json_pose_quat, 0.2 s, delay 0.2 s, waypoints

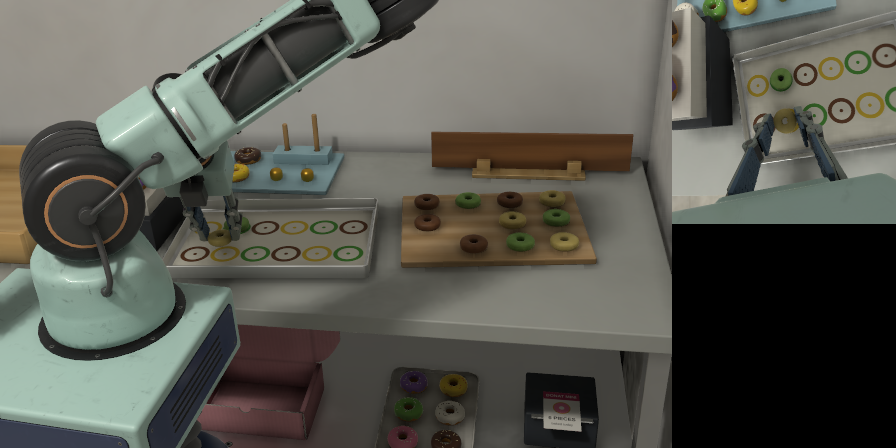R 451 80 55, 44 11 -89, 20 -98 -2, 38. Camera -559 -437 664, 83 27 -49, 26 -96 -8
{"arm": {"position": [0.451, 0.080, 0.055], "rotation": [0.031, -0.968, -0.097, -0.231], "gripper": 0.038}}

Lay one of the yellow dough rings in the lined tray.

{"arm": {"position": [0.451, 0.078, 0.035], "gripper": 0.037}}
